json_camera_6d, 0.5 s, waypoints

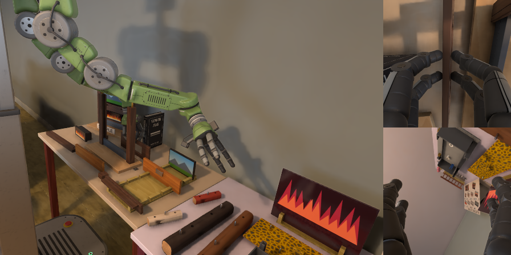R 89 111 770, 40 78 -48, 44 29 85, 126, tips 18 -74 147, 18 74 147, -18 74 147, -18 -74 147. L -304 67 1318, 14 96 25, -67 27 -69, 11, tips 18 13 147, 18 -14 147, -18 -14 147, -18 13 147. Base. Camera 627, 11 -93 -35
{"right": {"position": [0.089, 0.111, 0.770], "rotation": [-0.805, 0.551, 0.222, 0.436, 0.294, 0.851], "gripper": 0.126, "thumb": [0.018, -0.074, 0.147], "index": [0.018, 0.074, 0.147], "middle": [-0.018, 0.074, 0.147], "ring": [-0.018, -0.074, 0.147]}, "left": {"position": [-0.304, 0.067, 1.318], "rotation": [0.728, 0.072, -0.682, -0.672, 0.275, -0.688], "gripper": 0.011, "thumb": [0.018, 0.013, 0.147], "index": [0.018, -0.014, 0.147], "middle": [-0.018, -0.014, 0.147], "ring": [-0.018, 0.013, 0.147]}, "base": [0.000, 0.000, 0.000]}

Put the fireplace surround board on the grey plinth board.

{"right": {"position": [0.089, 0.111, 0.770], "rotation": [-0.804, 0.551, 0.222, 0.436, 0.294, 0.851], "gripper": 0.126, "thumb": [0.018, -0.074, 0.147], "index": [0.018, 0.074, 0.147], "middle": [-0.018, 0.074, 0.147], "ring": [-0.018, -0.074, 0.147]}, "left": {"position": [-0.304, 0.067, 1.318], "rotation": [0.728, 0.072, -0.682, -0.672, 0.275, -0.688], "gripper": 0.000, "thumb": [0.019, -0.006, 0.139], "index": [0.018, 0.013, 0.134], "middle": [-0.018, 0.012, 0.134], "ring": [-0.018, -0.013, 0.134]}, "base": [0.000, 0.000, 0.000]}
